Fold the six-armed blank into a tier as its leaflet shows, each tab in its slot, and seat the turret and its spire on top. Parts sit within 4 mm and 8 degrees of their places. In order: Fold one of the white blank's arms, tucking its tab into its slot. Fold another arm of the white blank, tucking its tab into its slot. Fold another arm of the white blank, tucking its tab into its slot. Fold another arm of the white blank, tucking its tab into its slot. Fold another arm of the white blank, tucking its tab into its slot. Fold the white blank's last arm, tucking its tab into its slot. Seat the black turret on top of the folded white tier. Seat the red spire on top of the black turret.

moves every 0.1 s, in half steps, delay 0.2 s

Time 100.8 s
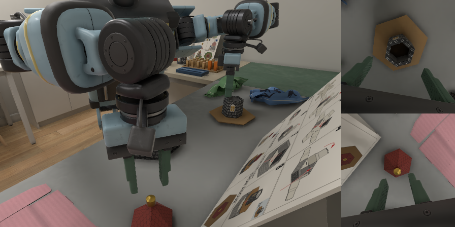C526 R489563314500600500405500468040e425513357 L548561416500600500470500405096e595503478

R503536495 L509566498
R500522500 L500542500
R500506500
R500500500
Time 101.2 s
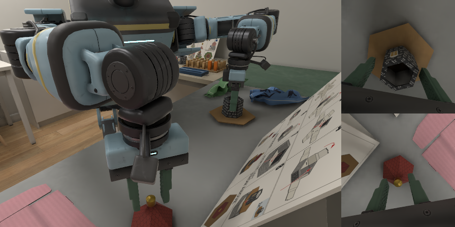C526 R490570311500600500405500468038e429516358 L553573415500600500471500404086e596509479

R500500500500500500471 L500500500500500500466
hold
hold
hold
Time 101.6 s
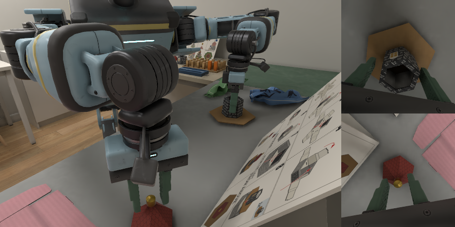C526 R490570311500600500405500468036e428517358 L553575416500600500470500404084e596509479

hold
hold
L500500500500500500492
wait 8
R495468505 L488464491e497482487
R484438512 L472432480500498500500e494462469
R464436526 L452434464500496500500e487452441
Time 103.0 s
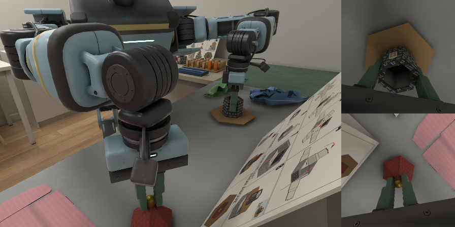C526 R490570311500600500405500468015e428517358 L553575415500600500470500404059e596509479

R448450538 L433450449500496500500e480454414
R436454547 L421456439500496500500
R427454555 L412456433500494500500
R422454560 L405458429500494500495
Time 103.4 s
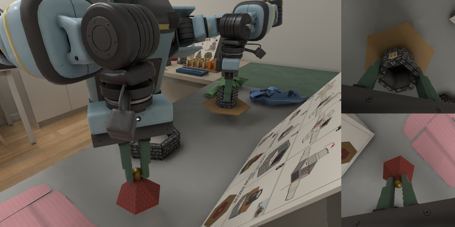C526 R483558317500600499405500468015e415511354 L543562408500600500473500404060e593500466

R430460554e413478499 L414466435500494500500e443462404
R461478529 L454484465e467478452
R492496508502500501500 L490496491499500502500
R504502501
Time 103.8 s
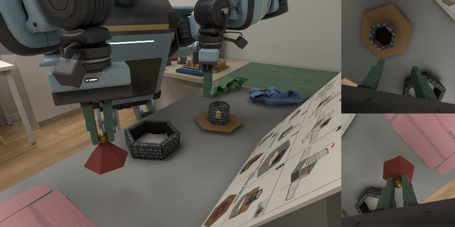C526 R467549329500600499405500468015e394506352 L523553393501600500477501403052e582491443

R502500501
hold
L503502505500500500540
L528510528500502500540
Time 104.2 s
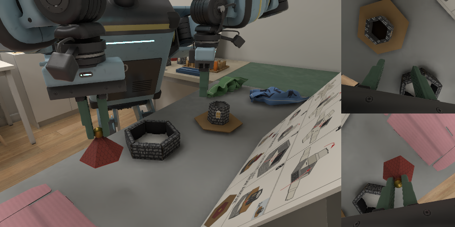C526 R466548330500600500405500468015e392506352 L522553392500600500477500403052e581490441

L550522553500506500538
L555532558500506500500
L547538550500504500500
L526526528
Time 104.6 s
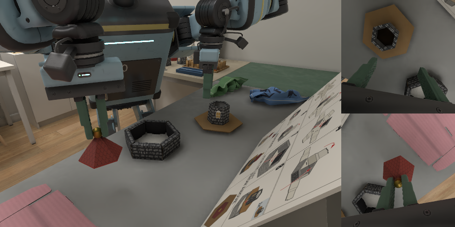C526 R465548330500600500405500468015e392506352 L526554396500600500476500403080e586493448

L508508508
hold
hold
hold
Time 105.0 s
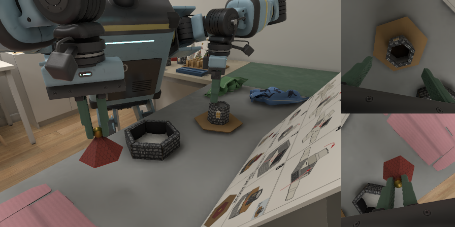C526 R465548330500600500405500468015e392506352 L534560404500600500473500404096e590498457

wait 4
L501500498
hold
hold
hold
